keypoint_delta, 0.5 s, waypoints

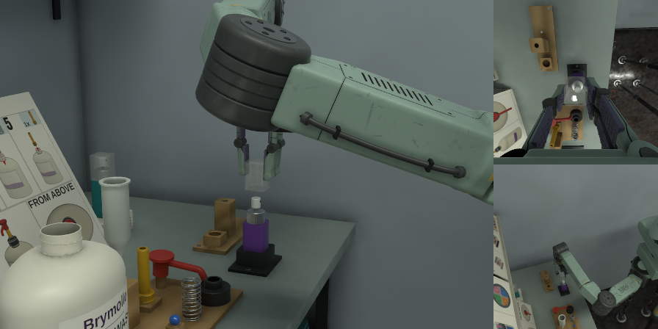R 18 263 1029, 0 100 1, 93 1 -38, 33. Base. Camera 425, 0 25 97, 100 0 0

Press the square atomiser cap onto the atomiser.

R496502484508500494492500501 B500500500
